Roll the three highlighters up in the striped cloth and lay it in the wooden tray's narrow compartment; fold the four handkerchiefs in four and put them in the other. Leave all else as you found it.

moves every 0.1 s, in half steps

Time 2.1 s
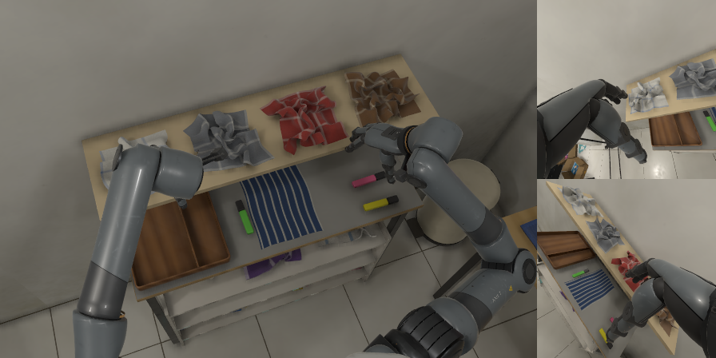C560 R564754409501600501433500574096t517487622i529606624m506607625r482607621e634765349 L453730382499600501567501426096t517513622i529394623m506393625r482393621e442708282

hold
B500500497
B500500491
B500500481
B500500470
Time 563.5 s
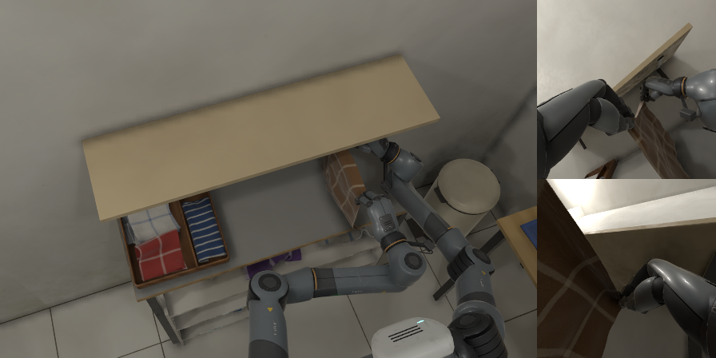C560 R561811467409517538484401507000t516539624i524549624m506550626r487548621e636818368 L574812414471565570525576440000t516462624i524449625m506451625r487453621e506801346

hold
hold
hold
hold
R491504497499500497500 L495502496
R478508490498498495500 L487506493498498499500
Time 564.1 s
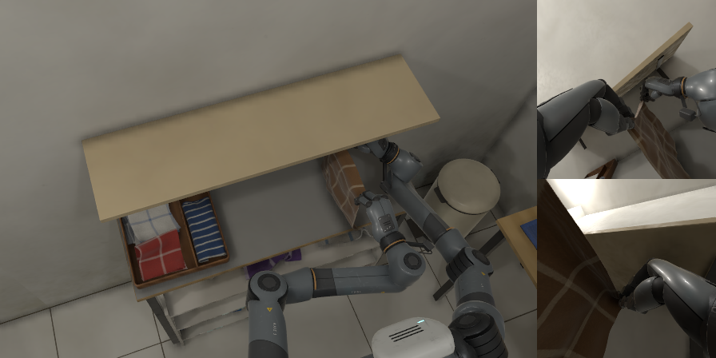C560 R560812467409518537483402507000t516539624i524549624m506550626r487548621e635819368 L573813413470565570525576440000t516462624i524449625m506451625r487453621e506801346

R463512485497496490500 L476512489
R452518481496496488500 L471516487496496499500
R448520479494498487500 L465520485496494499500
R450522480494498487500 L465520485496496499500
R451524483496500486500 L462524487496496499500
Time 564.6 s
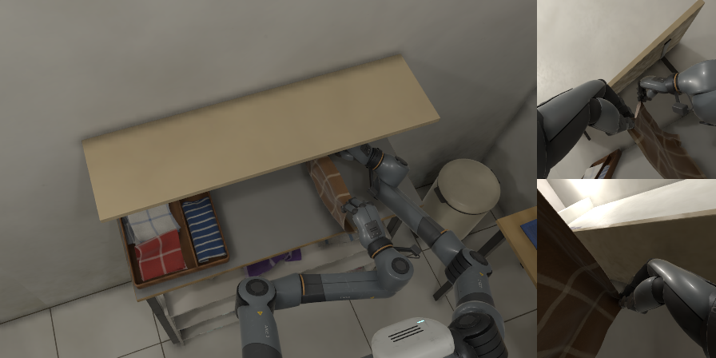C560 R547817461411530534472405511000t516539624i524549624m506550626r487548621e635820367 L564818410469567567528574439000t516462624i524449625m506451625r487453621e499805343

R451524483496500486500 L460528486496496499500
R453528483494500487500 L457532485496494499500e466510488
R455530484494500487500 L457532485
R457532485496500486500 L457534485497496497500
R457532485496500486500 L457534485497496497500
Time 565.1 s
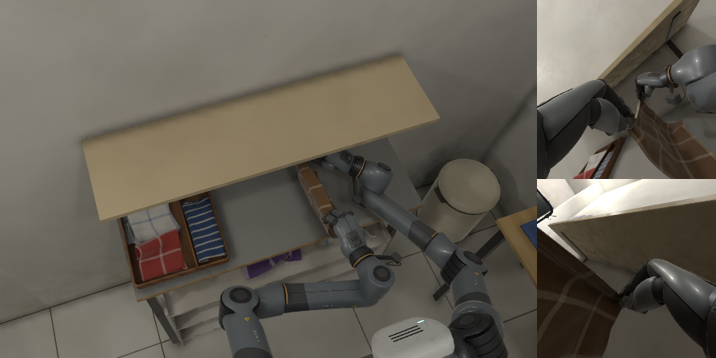C560 R534826457416543532460410515000t516539624i524549624m506550626r487548621e633821367 L552827406467570564532572438000t516462624i524449625m506451625r487453621e490808339

R456532486496500488500 L457534485496494499500
R457532485496500488500 L457534485
R459530485496500488500 L455534484496496499500e465508479
R457530485496500488500 L455532484496496499500e465504479
R455528484496500488500 L455530484496496499500e466506477
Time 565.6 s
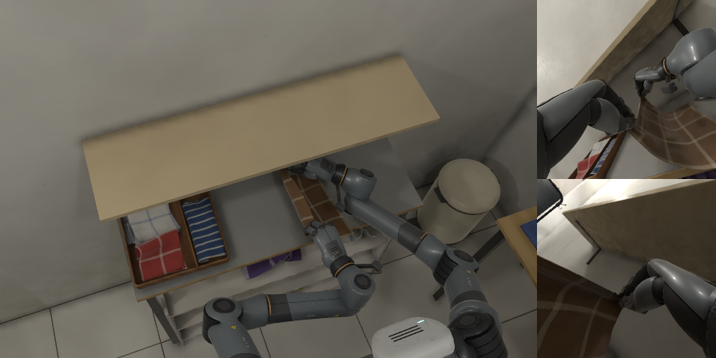C560 R523835453421553530450415519000t516539624i524549625m506550626r487548621e628822368 L540836402466572561535570438000t516462624i524449625m506451625r487453621e480811333

R453526483496500488500 L453528483496496499500e466506477
R450526484496500488500 L451528483497496497500e464506475
R450526484495500490500 L451526483497496497500e465504473
R449524482495500490500 L451526483496496499500e465500473
R451524483498500489500 L451524483498496499500
